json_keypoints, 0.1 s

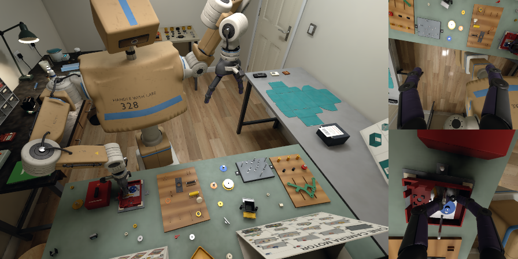R 255 -196 35, -7 -6 -100, -99 7 7, 13, tips 0 -16 146, 0 13 146. L 298 282 478, 0 0 -100, 0 -100 0, 126, tips 0 75 146, 0 -74 147. Base. Camera 794 -52 888, -65 27 -71, 39 92 -1
{"right": {"points": [264.0, -188.1, 154.5, 271.4, -196.9, 33.9, 238.8, -194.5, 36.2], "thumb": [0.0, -15.9, 145.8], "index": [0.0, 13.5, 146.1]}, "left": {"points": [298.0, 282.3, 597.7, 297.7, 209.0, 477.9, 297.7, 355.1, 477.6], "thumb": [0.0, 74.6, 146.0], "index": [0.0, -74.1, 146.5]}, "base": [0.0, 0.0, 0.000]}

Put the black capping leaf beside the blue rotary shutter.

{"right": {"points": [263.7, -188.1, 154.2, 274.5, -197.2, 33.4, 234.9, -194.2, 36.2], "thumb": [0.0, -17.2, 146.0], "index": [0.0, 18.8, 147.0]}, "left": {"points": [297.8, 282.1, 597.8, 297.5, 209.0, 477.9, 297.5, 355.1, 477.8]}, "base": [0.0, -0.2, 0.000]}
